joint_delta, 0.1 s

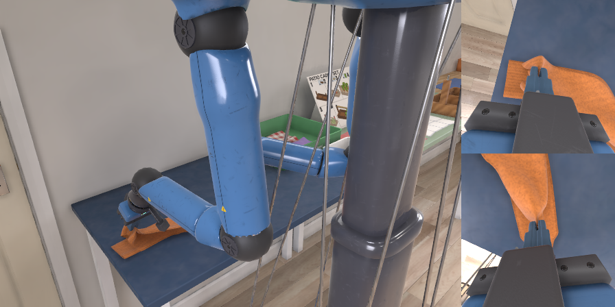R joints -42 -10 111 -1 -85 3, 351 20 881, 23 18 -96, 63 -78 0, 3. L joints 8 -16 112 1 -61 -3, 460 264 883, 57 6 -82, 10 -100 0, 4. Torso joints 766. Base. Camera -395 552 1477, 72 -56 -41, -62 -78 -4

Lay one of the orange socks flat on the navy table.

R485493473498530516497 L512491476507526486502 B500500500
